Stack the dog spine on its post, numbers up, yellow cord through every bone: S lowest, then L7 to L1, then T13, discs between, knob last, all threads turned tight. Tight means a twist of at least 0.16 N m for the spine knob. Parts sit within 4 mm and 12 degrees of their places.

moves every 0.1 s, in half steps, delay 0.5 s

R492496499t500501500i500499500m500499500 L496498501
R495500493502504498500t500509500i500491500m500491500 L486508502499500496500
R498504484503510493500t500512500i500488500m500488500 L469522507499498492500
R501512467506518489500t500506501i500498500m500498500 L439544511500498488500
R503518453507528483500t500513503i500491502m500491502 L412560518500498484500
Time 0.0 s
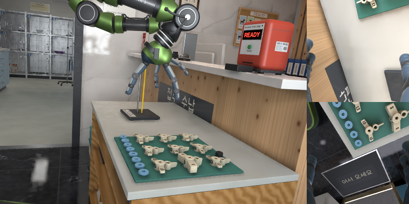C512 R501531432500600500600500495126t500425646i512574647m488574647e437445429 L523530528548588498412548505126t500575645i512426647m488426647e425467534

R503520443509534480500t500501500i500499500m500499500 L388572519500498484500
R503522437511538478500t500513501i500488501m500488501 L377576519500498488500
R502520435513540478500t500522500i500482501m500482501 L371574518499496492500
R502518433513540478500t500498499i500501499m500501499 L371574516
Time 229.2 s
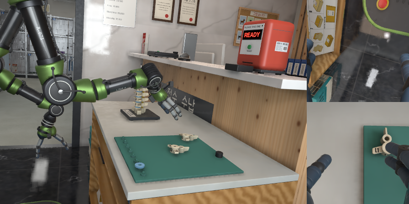C512 R528569514563575521540492408083t500450646i512549647m488549646e423538451 L379642551522597510412524459126t500575645i512426647m488426647e320531524

hold
hold
hold
hold
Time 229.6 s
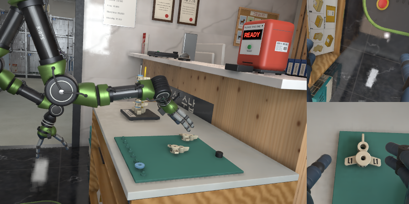C512 R539576502567571522540491409083t500450646i512549647m488549646e426538448 L379642551522597510412524459126t500575645i512426647m488426647e320531524

hold
hold
R496496503
hold
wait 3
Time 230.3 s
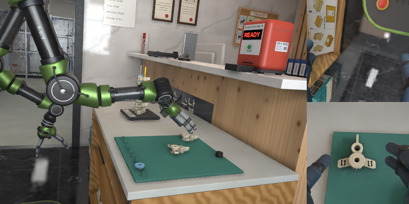C512 R541577500567571522540491409083t500450646i512549647m488549646e428537447 L379642551522597510412524459126t500575645i512426647m488426647e320531524

R500518500
R500538500
R498550500
R498550500
R498540500
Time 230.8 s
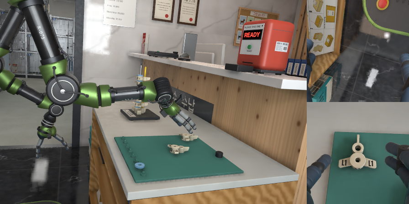C512 R541576501567571522540491409083t500450646i512549647m488549646e428537448 L379642551522597510412524459126t500575645i512426647m488426647e320531524

R498528498
R498516498
hold
hold
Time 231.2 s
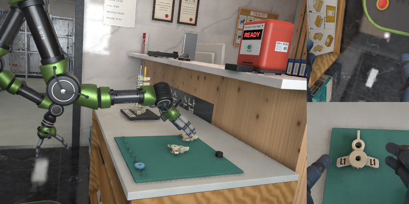C512 R541582501567571522540491409083t500450646i512549647m488549646e428537448 L379642551522597510412524459126t500575645i512426647m488426647e320531524

Rt500503500i500497500m500497500
Rt500506500i500495500m500494500
R498498502t500502500i500498500m500497500
Rt500508500i500493500m500493500
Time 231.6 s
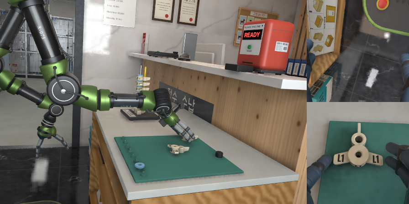C512 R541587501567571522540491409083t500450646i512549647m488549646e428537448 L379642551522597510412524459126t500575645i512426647m488426647e320531524

Rt500502500i500497500m500498500
R498498502t500509499i500494500m500493500
R496498503t500517498i500488499m500485499
R497498505t500528494i500481497m500477497
R495498505t500528494i500482497m500474496
